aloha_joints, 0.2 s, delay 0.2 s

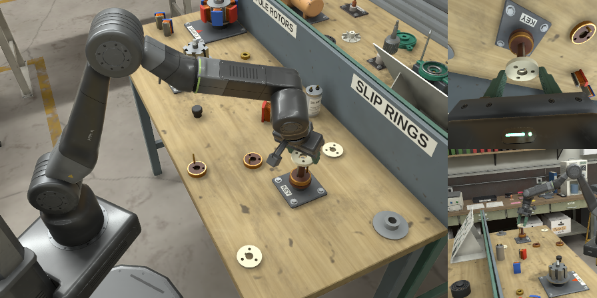R joints 55 38 66 21 59 -56, 421 -509 136, 42 -6 -90, 13 99 -1, 60. Torso joints 455. Camera -311 -716 903, 60 37 -71, 48 -88 -4
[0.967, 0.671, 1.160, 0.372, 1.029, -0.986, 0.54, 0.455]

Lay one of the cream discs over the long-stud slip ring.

[0.969, 0.696, 1.188, 0.384, 0.981, -1.009, 0.48, 0.455]
